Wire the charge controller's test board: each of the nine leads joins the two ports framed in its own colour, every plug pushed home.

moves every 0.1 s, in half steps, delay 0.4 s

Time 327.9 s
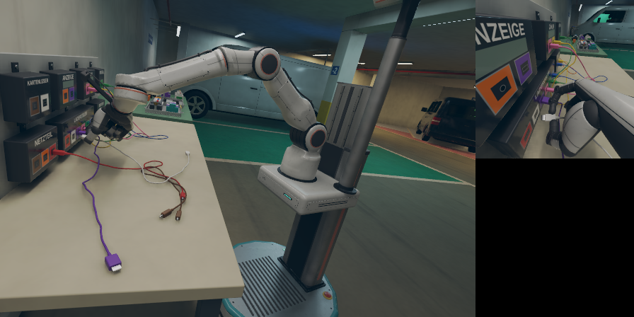C518 R386581454448585491485502599000t522550655i538578656m509564589r485561579l468560572e517492469

Rl501500501
hold
hold
Rt500509496m500500501
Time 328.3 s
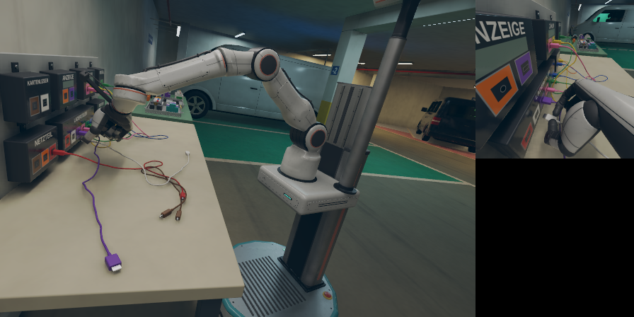C518 R386581454448585491485502599002t528549655i526581656m509564588r485562578l468560571e517492469

hold
hold
R510490504
R526478511501500499500
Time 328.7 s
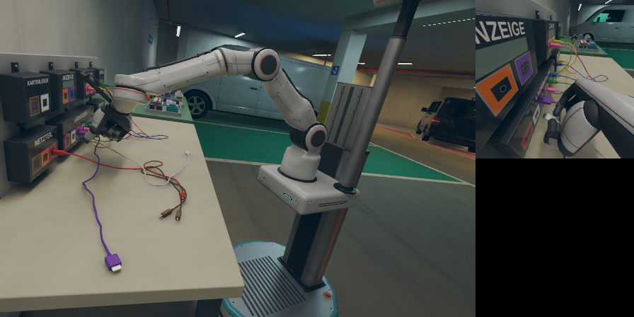C518 R386581454448585491485502599002t528549655i526581657m509564588r485561579l469560572e517492469

R539476517501496499500
R547490520503492500500t500510495i502492496
R546520521503488500500t500512494i502490495
R537548519501484501500t500514493i502488493
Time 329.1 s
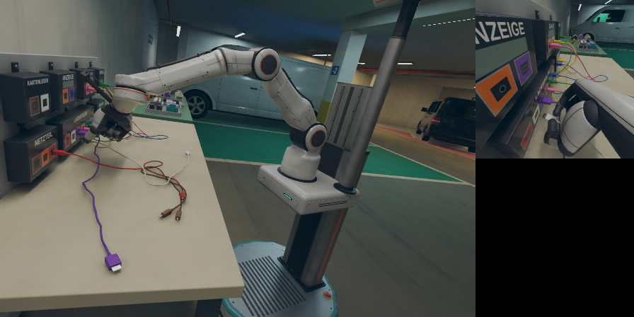C518 R387580455448585491485502599002t528549655i526581657m509564589r485561579l469560572e519490470

R526558516501486501500t500516492i502486492
R516548509500490500500t500518491i503485491
R509536505499494499500t501520490i504483490
R504528504
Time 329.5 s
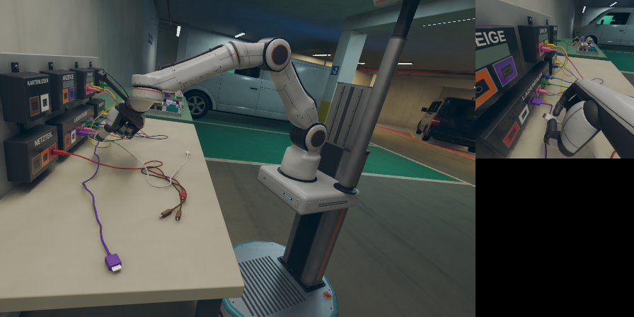C518 R397581459449585488478500598002t528549655i526581657m509564589r485561579l469560572e526482473

R503522503t500515492i501487492m500500499
R501518501t501510495i497490494m500501498r500501499l500500499
R501514501t502508496i497491495m500501499
R503520500t502510495l501500500
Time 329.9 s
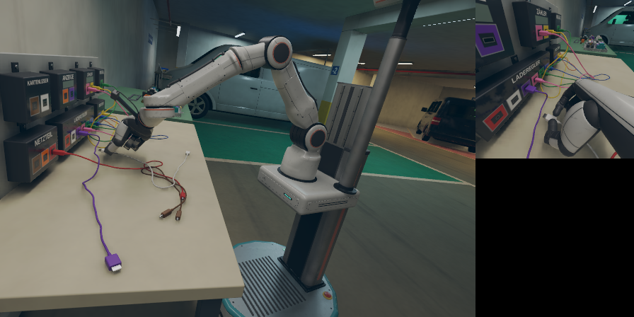C518 R400591460450585485471500596001t527550655i529581657m509564589r485561579l469560572e525482474

R503516500t501513494i502489494m500499501l501500501
Rt499514493i502487493r500500501
R503506503t499516493i503485492
R503502503t499517492i503484492
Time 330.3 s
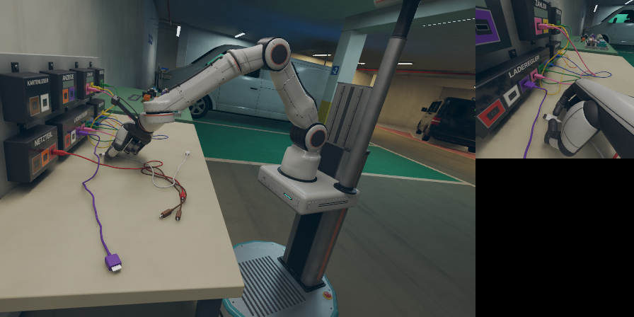C518 R400594460449585484471500596002t528549655i526582656m509565588r486562578l468560571e523483473

R503500503500500500500t500508497i502492497
Rt500499500i499500500r500500499
Ri499501500
Rt500498500i500502500
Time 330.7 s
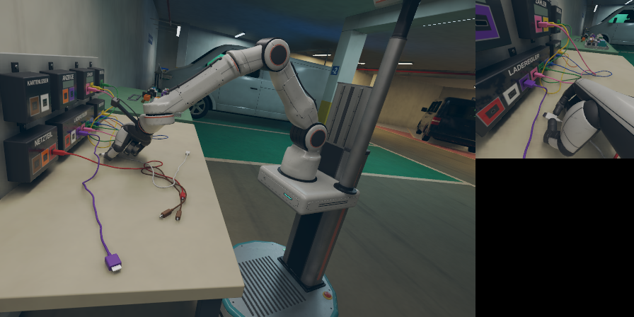C518 R400595460450585484471500596002t529550654i526582656m509564588r486562579l468560572e524484473

Rt500498500i500502500
Rt500497500i500503500
Rt499497500i499504500
hold
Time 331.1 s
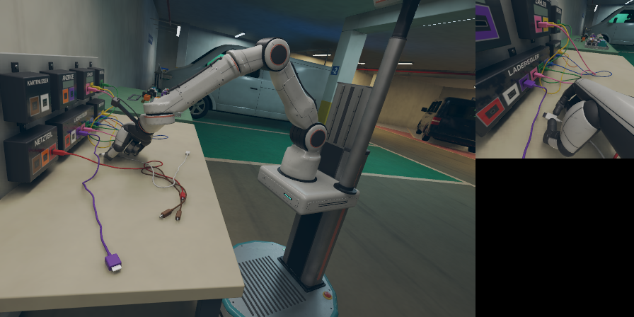C518 R400595460450585484471500596004t529548654i526583656m509564588r486562579l469560572e524483474

Rt499500500i499503501
Rt500501500
R500498500
R497498500i500502501
R497498500
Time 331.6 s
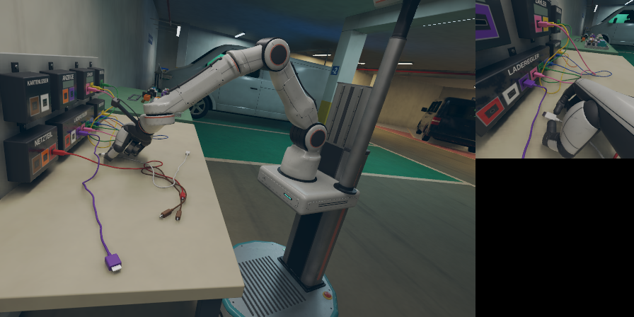C518 R400595460450585485471500596009t529545654i525586655m509564588r486562579l469560572e524483473

hold
hold
R493498499
R487498496
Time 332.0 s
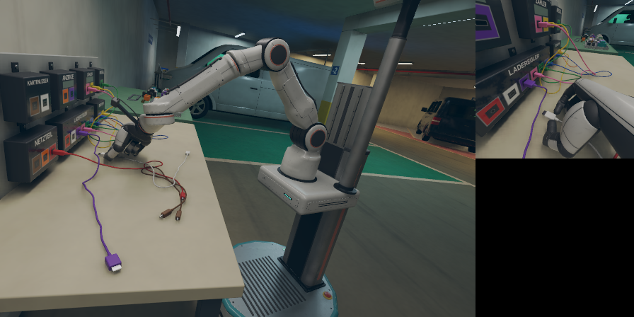C518 R399595460450585485471500596008t529546654i525587656m509564588r486562579l469560572e523484473

R490504496i500499500
R497508500
hold
hold
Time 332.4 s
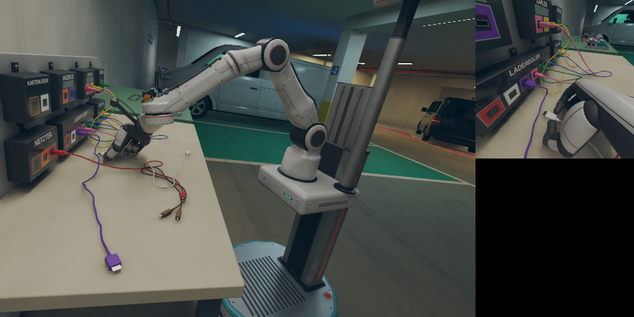C518 R398595460450585485471500596009t529546654i525588656m509564588r486562579l469560572e522485473

Rt496502500i500499501m500498517r500495515l502496513
Rt496505500i500497501
Rr500497512
Ri500496501
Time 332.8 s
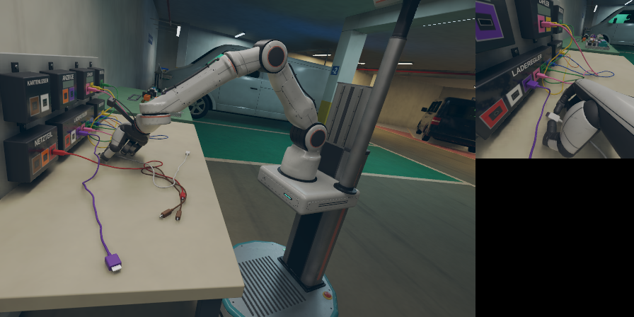C518 R397595460449585485471500596008t529546654i526586655m509564588r486562579l469560572e522485473

Rt499504498i501495498m500500499r500501499l500500499
Rt500511494i502489494m500500496r500500496l500500496
R503508500t501517491i503484491m500500495l501500496
Rm500500495r500500496l501501496
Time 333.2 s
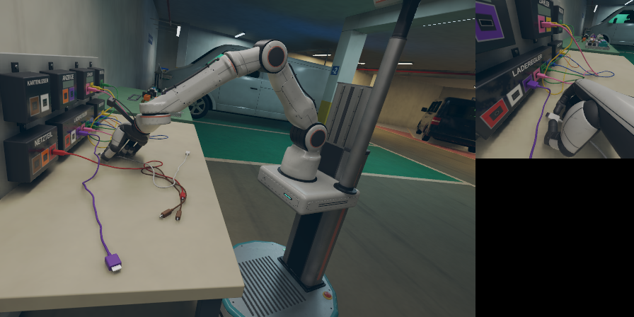C518 R397595460449585485471500596003t526549654i526585656m509561605r486557593l470556584e522485473

Rt501517493i503484492m500500495r500500496l501501496
Rm500500496r500500496
Rm500500496r500501496l500501497
Rm500500496r500501496l500501497
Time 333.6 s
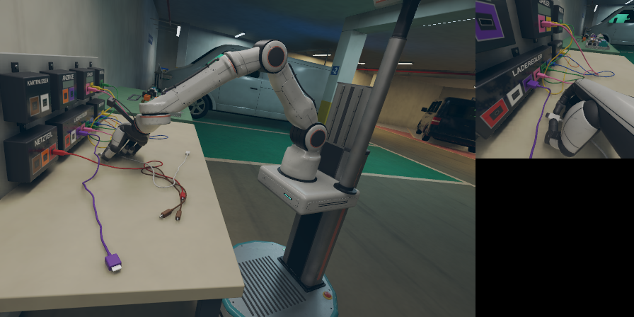C518 R397595460449585485471500596001t526550653i526583655m509562601r486557590l470556581e522485473

R501504501500502500500
R500502500500508500500i501483491m500500496r499501496l500501497
R500498497500514500500t501512495i501487494r500501498
R500498497500512500500t501504498i501495498m500500501r500500501l500500501
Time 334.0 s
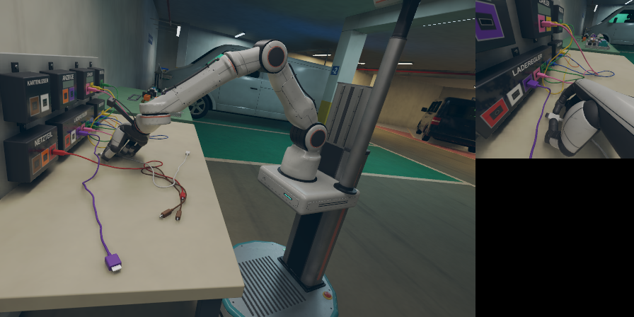C518 R397595460449585484471500596001t527551653i528583656m509562595r486557585l470557577e522485473

Rt501500500i502500500
Rt501498500i501501500
Rt500498500i500502500
Ri500502499
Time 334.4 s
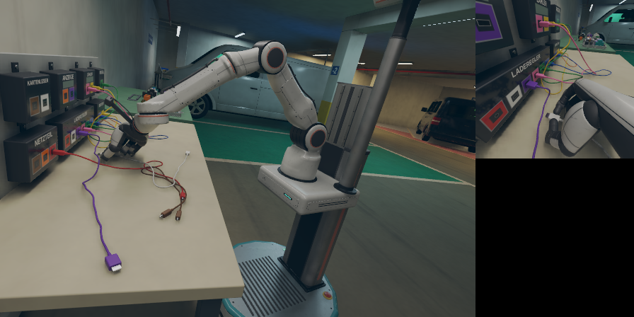C518 R397595459449585488478501597001t526550654i526583656m509562591r486558581l469559574e521487471

Rt500499499
hold
Rt500499500i500501500m500500501r500500501
R506498503t499499501i499501501m500500506r500499503l500499502
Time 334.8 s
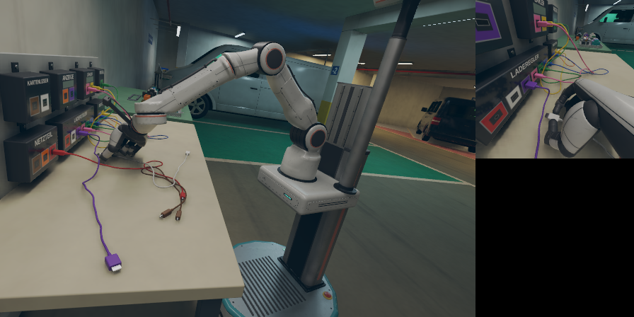C518 R397595459448585488479501598004t527548654i528585656m509562593r486558584l469558576e521487471

R509496503t498498501i498501501m500500508r500498504l500500504
R506496503i498501501m500500508r500498504l500500504
Rt499499501r500500503l500500503
Rm500500503r500500503l500500502
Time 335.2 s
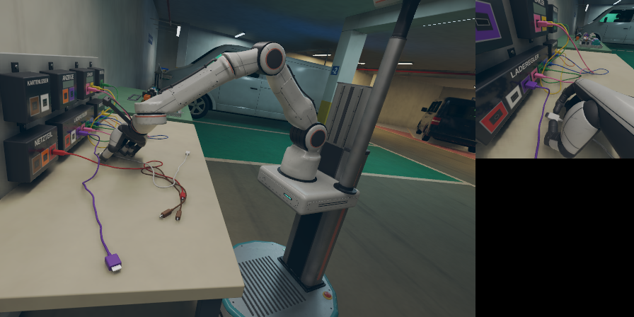C518 R397595459448585488479501598006t526547653i527587655m509562594r486558584l469558576e521487471

Rl500500502
Rr500500503l500499502
R499500501
R496500499r499501502l501499501
